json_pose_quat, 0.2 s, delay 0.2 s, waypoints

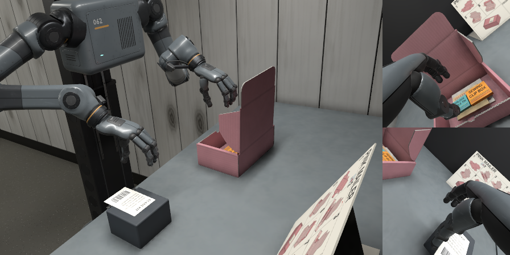R 487 -277 155, 16 9 -98, 91 38 18, 77, tips 16 1 124, 28 93 125, 6 97 124, -17 97 121. L 502 79 189, 22 1 -97, -97 -4 -22, 59, tips 17 -9 124, 27 -85 125, 6 -86 124, -16 -84 121. Base. Camera 1158 -808 627, -60 68 -43, 77 63 -8
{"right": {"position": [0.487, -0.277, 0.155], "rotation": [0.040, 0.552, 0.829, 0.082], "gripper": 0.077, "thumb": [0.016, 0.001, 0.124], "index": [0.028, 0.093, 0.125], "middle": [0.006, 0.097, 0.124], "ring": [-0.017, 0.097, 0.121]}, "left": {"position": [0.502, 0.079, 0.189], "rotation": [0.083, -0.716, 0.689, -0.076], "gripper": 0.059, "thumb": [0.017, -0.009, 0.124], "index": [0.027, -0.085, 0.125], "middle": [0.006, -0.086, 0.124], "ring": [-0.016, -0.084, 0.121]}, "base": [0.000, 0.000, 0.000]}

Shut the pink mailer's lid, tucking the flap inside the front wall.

{"right": {"position": [0.500, -0.235, 0.146], "rotation": [0.028, 0.438, 0.888, 0.140], "gripper": 0.058, "thumb": [0.017, 0.005, 0.124], "index": [0.026, 0.075, 0.125], "middle": [0.006, 0.078, 0.124], "ring": [-0.016, 0.079, 0.121]}, "left": {"position": [0.500, 0.073, 0.275], "rotation": [0.107, -0.713, 0.686, -0.096], "gripper": 0.050, "thumb": [0.017, -0.018, 0.123], "index": [0.027, -0.079, 0.125], "middle": [0.006, -0.082, 0.124], "ring": [-0.016, -0.083, 0.121]}}
